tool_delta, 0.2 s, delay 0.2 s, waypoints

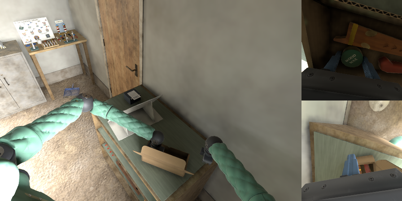R 367 960 523, 5 99 13, -37 14 -92, 0. L 66 1102 604, -5 99 -13, 93 0 -37, 60. Base. Camera 1135, 3 68 73, 100 -4 0

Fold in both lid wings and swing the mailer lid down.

R500500500500500500500 L499500492500501500505 B500500500
